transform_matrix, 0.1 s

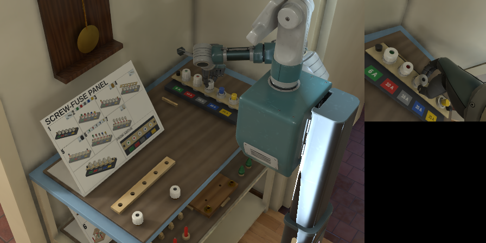R 531 -373 103, 0 0 -100, 16 -99 0, 32, tips 17 24 124, 24 72 125, 6 70 125, -10 43 56, -22 42 51. Base. Camera -354 931 1309, 46 -58 -67, -79 -62 0
matrix: 0.987 0.162 -0.003 0.531 0.162 -0.987 -0.002 -0.373 -0.004 0.001 -1.000 0.103; gripper: 0.032; thumb: 0.017 0.024 0.124; index: 0.024 0.072 0.125; middle: 0.006 0.070 0.125; ring: -0.010 0.043 0.056; little: -0.022 0.042 0.051
base: 0.000 0.000 0.000

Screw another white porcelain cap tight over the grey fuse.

matrix: 0.806 0.592 -0.003 0.532 0.592 -0.806 -0.001 -0.374 -0.003 0.000 -1.000 0.104; gripper: 0.038; thumb: 0.017 0.022 0.124; index: 0.024 0.074 0.125; middle: 0.006 0.073 0.125
